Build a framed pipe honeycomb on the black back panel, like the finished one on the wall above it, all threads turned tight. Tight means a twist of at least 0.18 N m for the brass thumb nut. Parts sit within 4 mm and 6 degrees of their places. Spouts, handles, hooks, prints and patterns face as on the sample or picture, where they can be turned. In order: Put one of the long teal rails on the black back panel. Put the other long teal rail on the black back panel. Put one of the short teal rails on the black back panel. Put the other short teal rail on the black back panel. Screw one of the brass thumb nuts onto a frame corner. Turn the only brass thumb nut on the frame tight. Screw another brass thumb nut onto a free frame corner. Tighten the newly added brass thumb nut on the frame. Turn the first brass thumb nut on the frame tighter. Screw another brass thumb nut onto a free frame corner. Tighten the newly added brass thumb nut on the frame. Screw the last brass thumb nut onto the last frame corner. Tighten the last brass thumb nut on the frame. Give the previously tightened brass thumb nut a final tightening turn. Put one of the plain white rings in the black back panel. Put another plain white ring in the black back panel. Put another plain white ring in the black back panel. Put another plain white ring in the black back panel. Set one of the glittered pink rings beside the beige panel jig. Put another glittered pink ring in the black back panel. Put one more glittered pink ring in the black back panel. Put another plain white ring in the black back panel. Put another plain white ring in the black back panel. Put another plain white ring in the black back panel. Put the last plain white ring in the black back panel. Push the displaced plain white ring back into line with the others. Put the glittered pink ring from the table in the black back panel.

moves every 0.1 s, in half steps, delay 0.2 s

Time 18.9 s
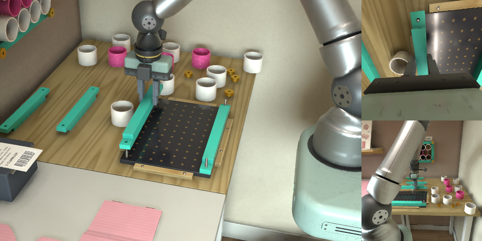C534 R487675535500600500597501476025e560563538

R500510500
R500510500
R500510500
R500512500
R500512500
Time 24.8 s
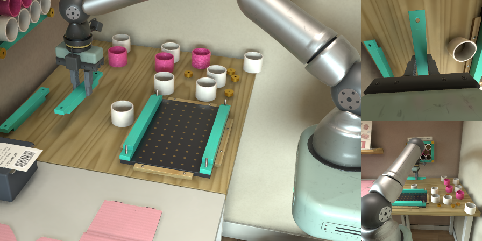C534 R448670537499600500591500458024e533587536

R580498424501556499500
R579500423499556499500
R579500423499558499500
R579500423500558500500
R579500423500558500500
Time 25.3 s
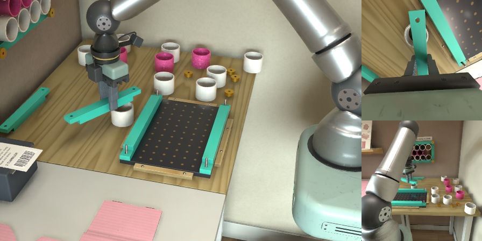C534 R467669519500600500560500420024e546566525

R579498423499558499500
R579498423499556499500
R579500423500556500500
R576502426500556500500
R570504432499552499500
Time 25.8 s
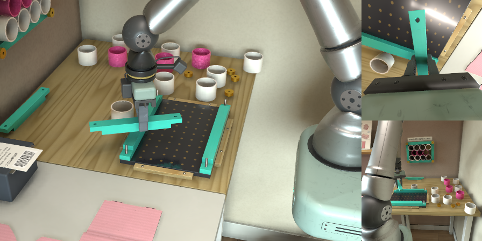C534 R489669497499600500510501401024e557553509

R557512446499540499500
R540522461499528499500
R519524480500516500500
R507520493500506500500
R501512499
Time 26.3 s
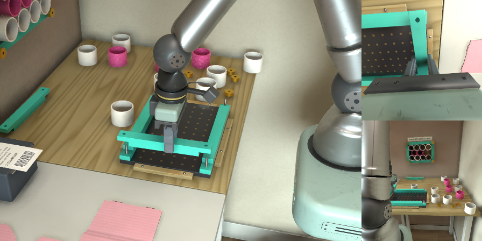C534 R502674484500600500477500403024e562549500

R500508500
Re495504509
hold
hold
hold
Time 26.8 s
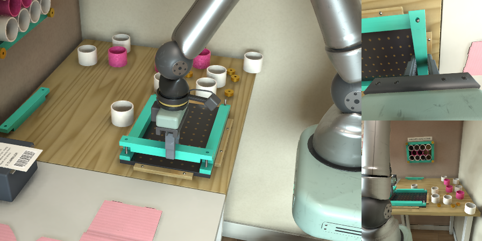C534 R502676484500600500476500403024e560550502

hold
R499504501
R499510499
R499512499
R500512500
R500512500
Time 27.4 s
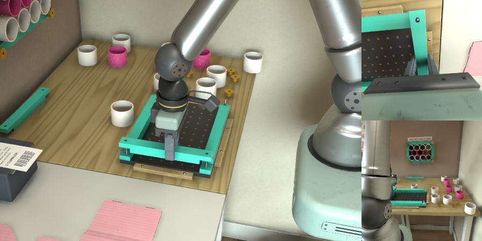C534 R502677484500600500476500403024e559550502

R500510497
R500510497
R500512500
R500512500
R500510500
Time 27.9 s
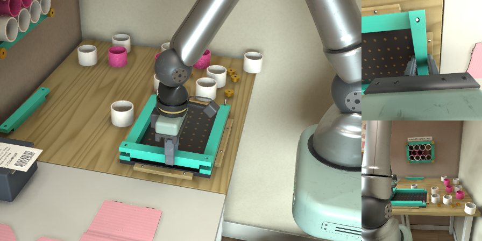C534 R502680484500600500476500403024e557552502

R500510500
R500508500
hold
hold
R500500500500500500515
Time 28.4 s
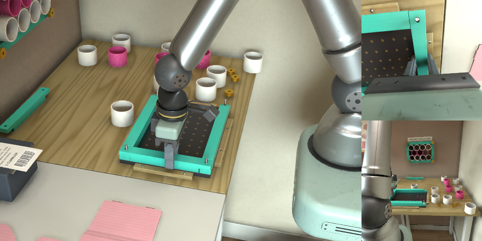C534 R502682484500600500476500403024e555553502

hold
hold
hold
hold
R500490500
R500474500
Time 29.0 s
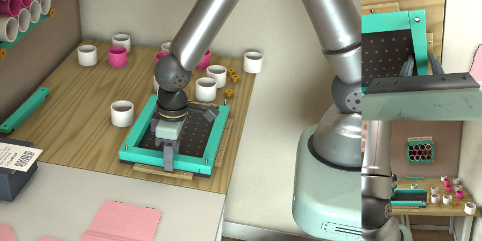C534 R502682484500600500476500403039e555553502

R497454503
R492440506501496499500
R472448518503486500500
R449470534504476498500
R428488547507466498500
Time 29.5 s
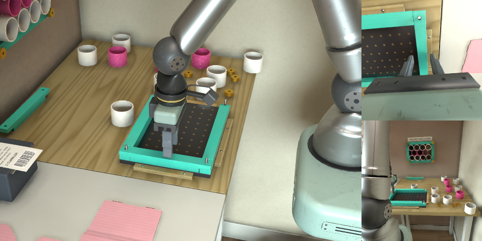C534 R499671486500600501481501402039e562549502

R415496555508460500500
R410500558508456500500
R408502559510456501500
R410500558509458503500
R410500558507458504500e454544537
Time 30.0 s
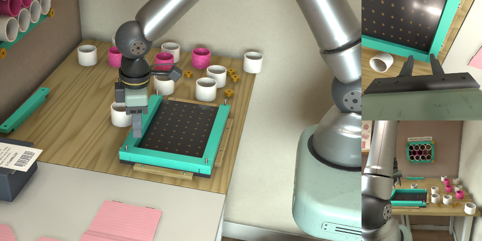C534 R477669500499600508518508402039e549558509

R408502559507456504500e457546536
R410500558509456505500e458548532
R408500556509456505500
R408500556507458507500
R407500555507458507500
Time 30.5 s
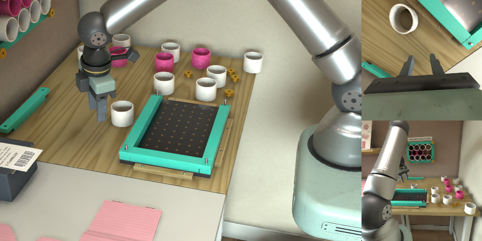C534 R449669518490599514559517421039e537571519

R407498555507456507500
R407500555506456508500
R407500555504456510500
R408502550504458510500
R412504546503460508500
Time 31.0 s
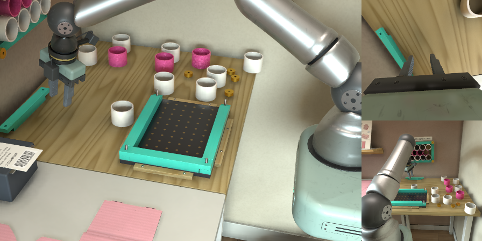C534 R424669533479597512584525452039e526589525

R429514537502468507500
R448526528503476506500
R471528513502486504500
R487522505
R496512502
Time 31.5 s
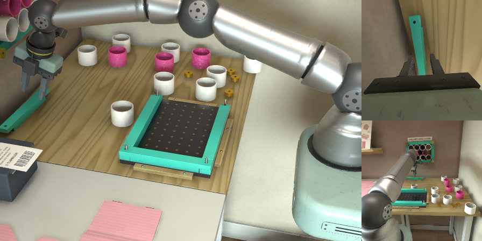C534 R410674541472596508592529472039e516612524

R499504499501500501500
hold
R500498500
hold
R494510500
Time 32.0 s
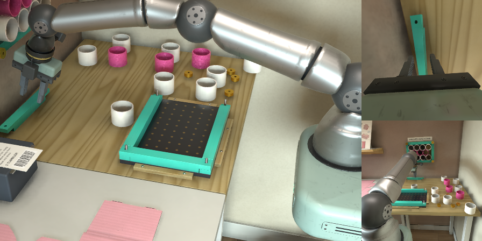C534 R409675541472595509591530473039e515612524

R489520500
R487528499
R490530502
R492526503
R493522502
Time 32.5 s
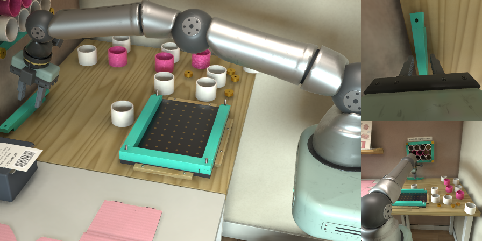C534 R407680542472596508591530472039e513620521

hold
R499504501
R500500500500498500461
hold
R500500500500500500500
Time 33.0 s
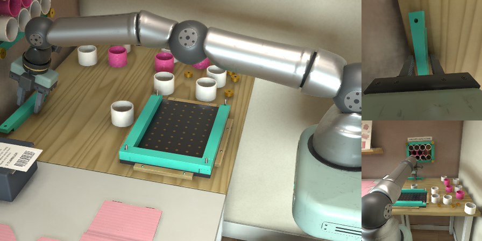C534 R406683542472595508592530473028e512624519

hold
R500500500
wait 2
R503486500
R506468500
R510442498500502500500
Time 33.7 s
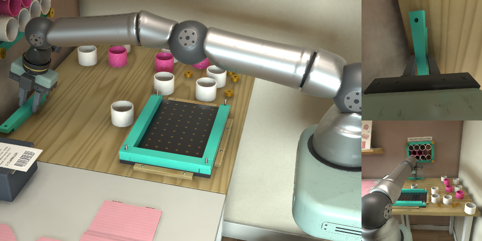C534 R406683542472596508592530473028e512622520

R518430498500504500500
R542440502499514499500
R568464507497524494500e554400545
R592484508496534493500e563398544
R605496506496542493500e566402532
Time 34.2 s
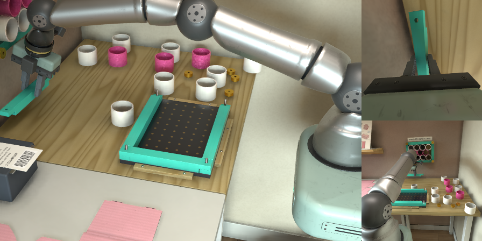C534 R416668542474596511589528463028e520602527

R613500508496544490500
R613504508493544490500
R612502507494544492500
R610500506493544493500
R610502506493544493500
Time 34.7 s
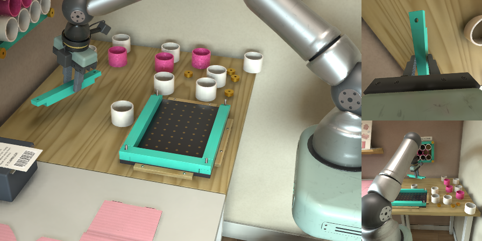C534 R443668544484598514571521432028e538577532

R612502507493544493500
R610500506491542495500
R609500504490542496500
R609500504490544496500
R608500506490544496500e561462491
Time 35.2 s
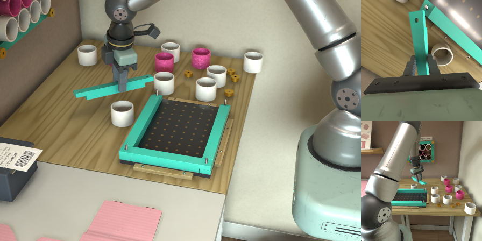C534 R476668546495599511534512407028e555562529

R608500506490544496500e562464490
R606500504491544497500e560464483
R603502504493542499500
R595504505492538500500
R574514504492530500500
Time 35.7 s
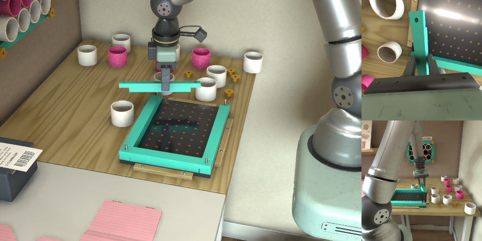C534 R506668548500600504493504400028e571551524

R550524503496520499500
R526524502499510499500
R510518501
R503512500
R499508499500500500500
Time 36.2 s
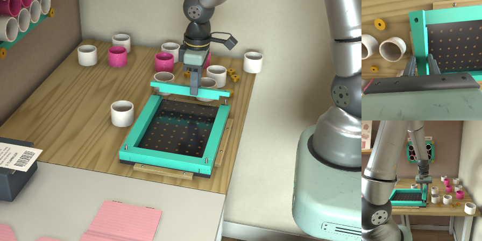C534 R518673548500600500476500403027e576550524

hold
hold
hold
hold
R500500500498500496500
R500500500498500493500
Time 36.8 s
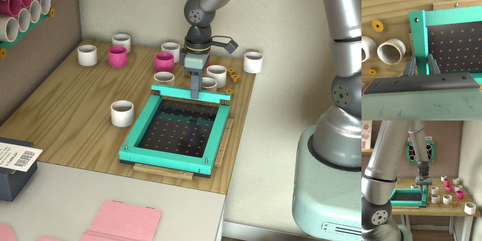C534 R518674548500600500476500403027e575550524

R500502500498500493500
R500502497498500493500
R499502499498498493500
R500500497497498492500
R500502497497498492500
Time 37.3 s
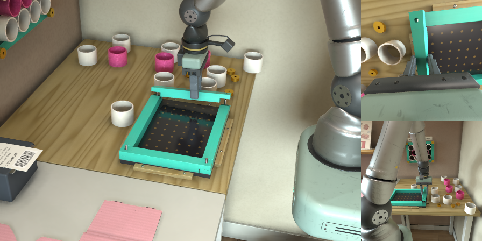C534 R518675548507600499476501403027e573551526

R500504497497498492500
R500506497496498490500
R500506494495498487500
R500506494497498489500
R501508496497496492500
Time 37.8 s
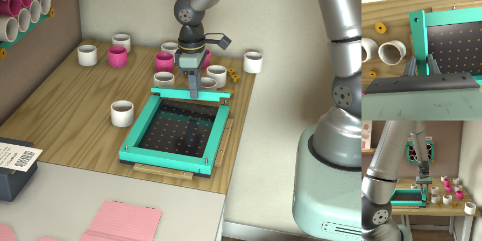C534 R518674548512599498475501403027e570553527

R501512496496496493500
R501514496
R501516496
R500516497
R500496497499498499500
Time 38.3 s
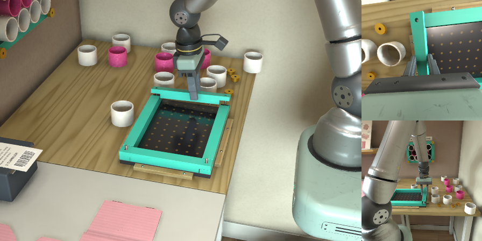C534 R518677548515599497475501403026e568554528

hold
R499494499500498500500
hold
hold
hold
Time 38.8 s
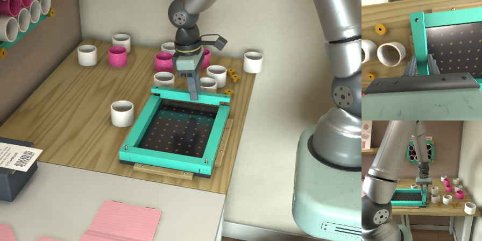C534 R518676548517599497475501403026e568554528

R498494496499498499500
R498490496
R498492496
R498496496499496501500
hold
hold
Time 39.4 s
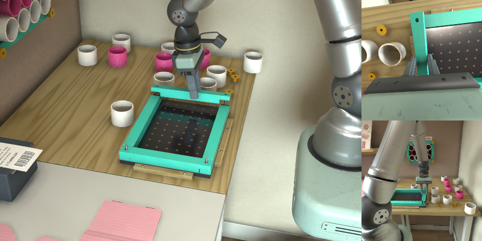C534 R518674548518598496475501403026e568554528

hold
R498500496497496497500
R498500496496494496500
R498502496496494496500
R500502494496494493500
R498504493494494492500
R498508493
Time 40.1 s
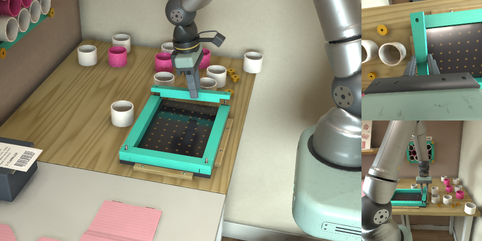C534 R518674548520598495475500403026e567555529

R500510494497494497500
R500512494
R500516494
R500518494
R500518494
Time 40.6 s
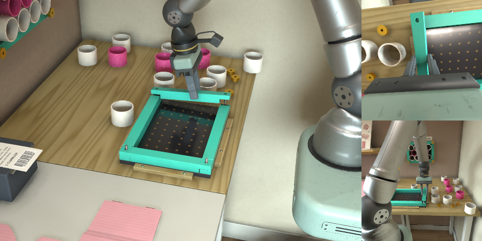C534 R518676548522597494476500403026e566556530

R500516494
R500516494
R498516496
R499498499500500500500
R500492497499498501500
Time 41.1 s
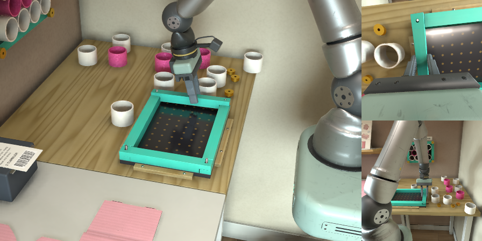C534 R518680548524597494475500403025e563558531

hold
hold
hold
hold
R498490496499496499500
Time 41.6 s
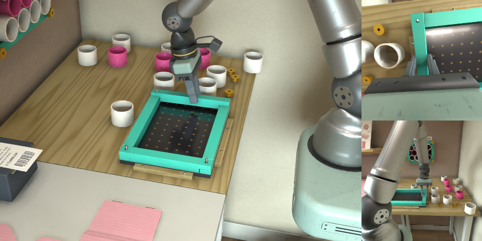C534 R518679548523597494475500403025e564557531

R500482494
R498478496
R498482496
R498490496
hold
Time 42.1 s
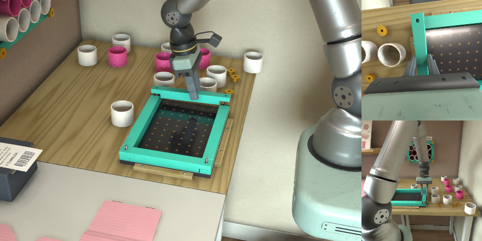C534 R518675548525597494475500403025e565556529

R498498496
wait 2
R498498496501496501500
R498500496504496501500
R497500497507496498500
R499500499510496498500
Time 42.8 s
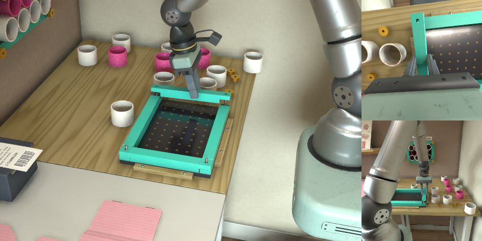C534 R518674548525597496475502403025e565556528

R499500499510496498500
R499500499508496497500
R499500499507498498500
hold
hold
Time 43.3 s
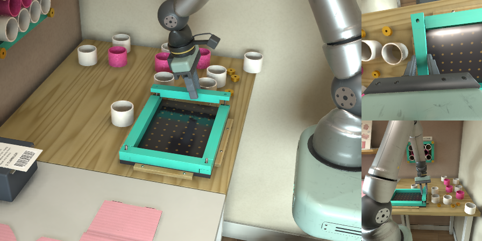C534 R518674548527596505476512404025e563555525

R499500499500498500500
R500502500501500501500
R500504500
R500506503502498504500
R500508503502498507500
R500508500502500507500
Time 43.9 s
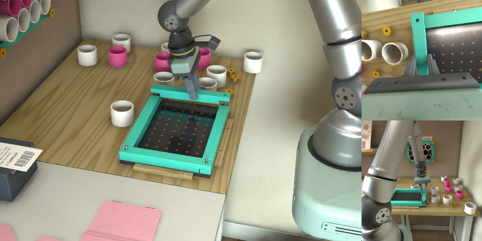C534 R518675548526596505476512404025e563555525

R500510500
R500512500502500504500
R500512500
R500510500
R500510500
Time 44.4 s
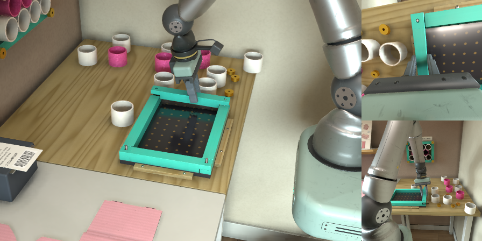C534 R518678548521597507476512404025e564555525

hold
hold
hold
R500500500500500500514
hold
hold
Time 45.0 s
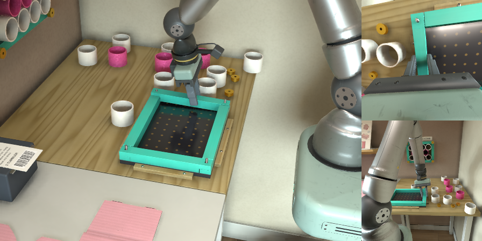C534 R518680548521597507476512404025e563555526

hold
R500494500
R500482500
R501468501
R507454507499500501500
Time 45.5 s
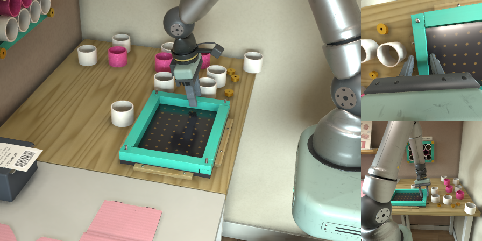C534 R518678548521597507476512404039e564555525

R522454518499500504500
R545470534496500510500
R561488547495500514500
R571498556495500517500
R571506556493498519500
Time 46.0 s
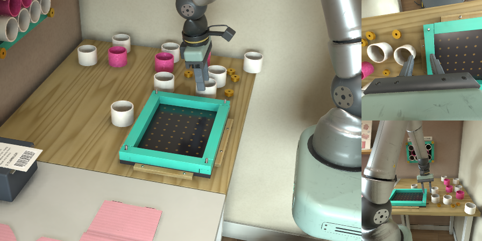C534 R528669556513599504475507403039e576549521

R566516552495498517500
R555528541496498513500
R533540526497498509500
R516544512
R504534504
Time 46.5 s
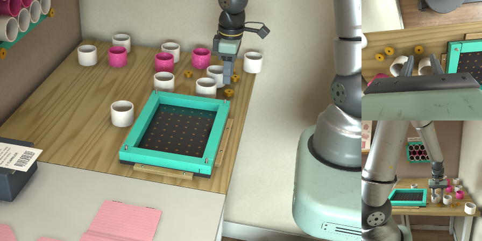C534 R542676567500600500476500403039e585548526

R500518500
R500508500
hold
hold
R500506500
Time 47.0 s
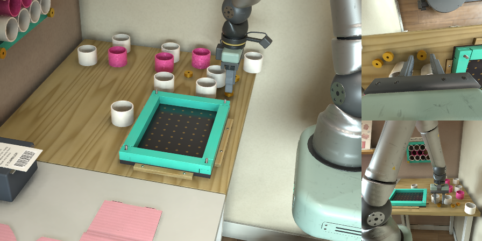C534 R543680568500600500476500403039e584550530

R497514500
R497520500
R500522500
R500518500
R500512500
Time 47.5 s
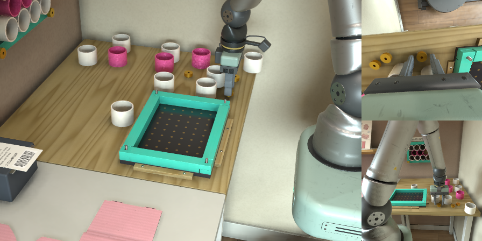C534 R542684568500600500476500403039e582552532

R500506500
hold
hold
R500500500500500500461
Re509502505
hold
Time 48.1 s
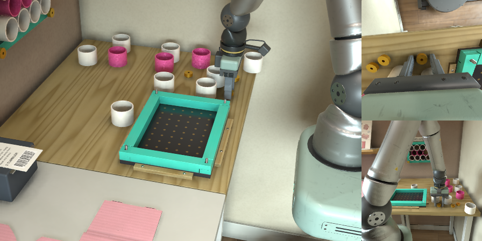C534 R542685568500600500476500403027e581553533

hold
hold
hold
R500486500
R500468500
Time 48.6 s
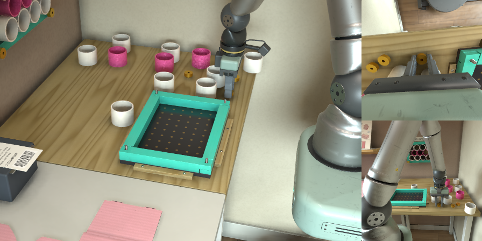C534 R542685568500600500476500403025e582553534

R501444499
R498430496500496500500
R495440482500480500500
R491460463500462500500
R487480444499442501500
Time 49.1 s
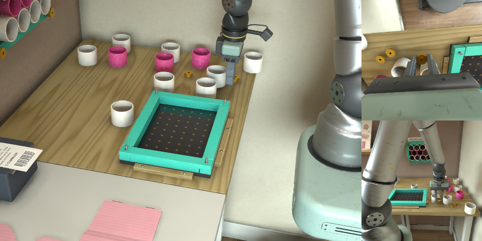C534 R542672566500600500483501402025e587547524

R484494430499428501500
R481500424500422500500
R481500421499418499500
R482500420499418499500
R482500420500418500500
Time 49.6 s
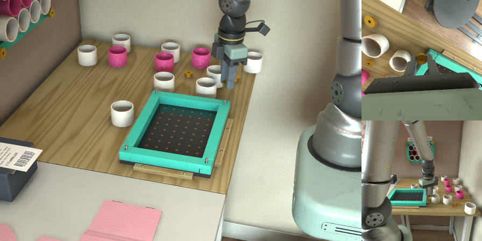C534 R537669547500600500548500412025e589544514

R480500420499418501500
R481500421499418501500
R481500421500418500500
R482500420500418500500
R481500421499418499500e497498494
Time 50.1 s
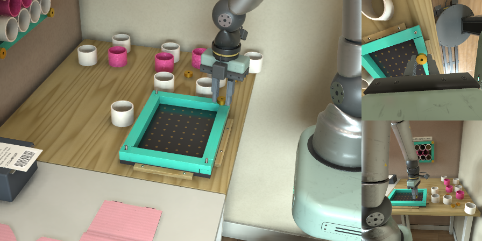C534 R532669523500600501598500479025e589542507

R481500421497420500500e494500500
R481500421499420501500e492500500
R482500420499418501500
R481500421500418500500
R481500421500420500500
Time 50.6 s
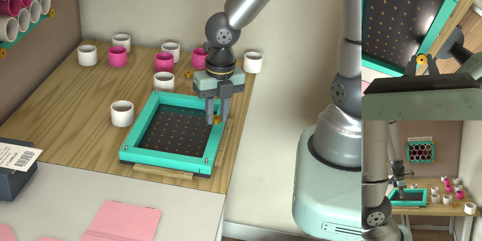C534 R527669501500600500584500554025e587542506

R481500424499422499500
R483502428499426499500
R486506440499438501500
R490510452499452501500
R494514472500470500500
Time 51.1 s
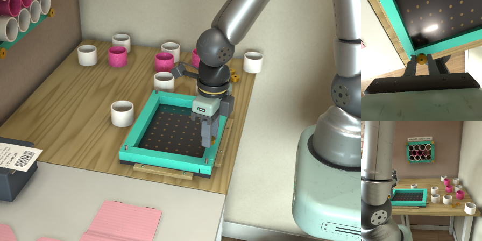C534 R522670482500600500532500595025e578545511

R494516486500486500500
hold
R500502500500498500500
hold
hold
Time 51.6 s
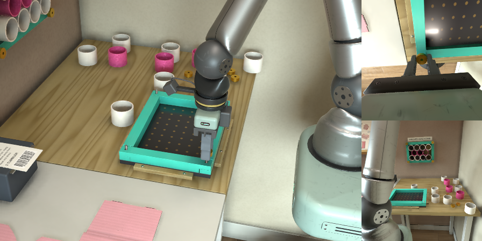C534 R522672479500600500521500598025e573547513

R500500500
R501504499
R501508499
R500508500
R500508500
R500508500
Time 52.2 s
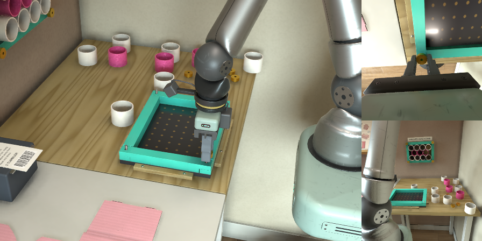C534 R522674479500600500521500598025e571548514

R500508500
R500506500
R500506500
hold
R500500500500500500500
